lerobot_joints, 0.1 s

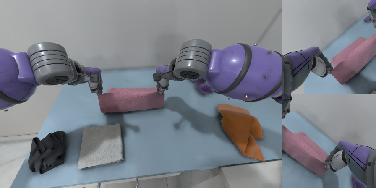R joints 101 49 -73 123 46 -81 64, 519 -120 939, 5 0 -100, 99 12 5, 0, tips 16 36 125, 21 51 126, 3 50 125, -13 47 122. L joints 111 51 -84 122 49 -74 66, 526 122 944, 6 -1 -100, -98 16 -6, 0, tips 12 -41 123, 20 -47 125, 5 -49 125, -13 -47 121. Torso joints 390. Base. Head -6 46. Camera 180 -8 1270, 69 -7 -72, -10 -100 0
{"right_j1.pos": 100.8, "right_j2.pos": 48.9, "right_j3.pos": -72.6, "right_j4.pos": 122.8, "right_j5.pos": 45.8, "right_j6.pos": -81.5, "right_j7.pos": 64.0, "right_grip.pos": 0, "right_thumb_x.pos": 16.0, "right_thumb_y.pos": 36.2, "right_thumb_z.pos": 125.1, "right_index_x.pos": 21.3, "right_index_y.pos": 51.1, "right_index_z.pos": 125.9, "right_middle_x.pos": 3.1, "right_middle_y.pos": 50.3, "right_middle_z.pos": 125.4, "right_ring_x.pos": -12.6, "right_ring_y.pos": 46.9, "right_ring_z.pos": 121.9, "left_j1.pos": 111.3, "left_j2.pos": 51.1, "left_j3.pos": -84.1, "left_j4.pos": 121.7, "left_j5.pos": 49.4, "left_j6.pos": -73.5, "left_j7.pos": 65.5, "left_grip.pos": 0, "left_thumb_x.pos": 12.3, "left_thumb_y.pos": -41.1, "left_thumb_z.pos": 123.4, "left_index_x.pos": 20.3, "left_index_y.pos": -47.1, "left_index_z.pos": 124.5, "left_middle_x.pos": 5.3, "left_middle_y.pos": -49.0, "left_middle_z.pos": 124.7, "left_ring_x.pos": -12.7, "left_ring_y.pos": -47.2, "left_ring_z.pos": 121.5, "t1.pos": 389.9, "forward.pos": 0.0, "left.pos": 0.0, "turn_left.pos": 0.0, "pan.pos": -5.6, "tilt.pos": 45.9}

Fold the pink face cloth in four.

{"right_j1.pos": 101.7, "right_j2.pos": 47.2, "right_j3.pos": -72.4, "right_j4.pos": 117.8, "right_j5.pos": 48.4, "right_j6.pos": -81.2, "right_j7.pos": 61.3, "right_grip.pos": 0, "right_thumb_x.pos": 18.9, "right_thumb_y.pos": 72.1, "right_thumb_z.pos": 107.4, "right_index_x.pos": 18.7, "right_index_y.pos": 29.0, "right_index_z.pos": 115.5, "right_middle_x.pos": 4.7, "right_middle_y.pos": 40.5, "right_middle_z.pos": 120.0, "right_ring_x.pos": -12.6, "right_ring_y.pos": 46.9, "right_ring_z.pos": 121.9, "left_j1.pos": 112.8, "left_j2.pos": 48.6, "left_j3.pos": -85.1, "left_j4.pos": 115.6, "left_j5.pos": 53.0, "left_j6.pos": -71.8, "left_j7.pos": 61.7, "left_grip.pos": 0, "left_thumb_x.pos": 18.8, "left_thumb_y.pos": -70.4, "left_thumb_z.pos": 108.5, "left_index_x.pos": 19.2, "left_index_y.pos": -30.3, "left_index_z.pos": 116.2, "left_middle_x.pos": 5.0, "left_middle_y.pos": -40.0, "left_middle_z.pos": 119.6, "left_ring_x.pos": -12.6, "left_ring_y.pos": -47.6, "left_ring_z.pos": 121.4, "t1.pos": 389.8, "forward.pos": -0.2, "left.pos": 0.0, "turn_left.pos": 0.0, "pan.pos": -5.7, "tilt.pos": 45.9}
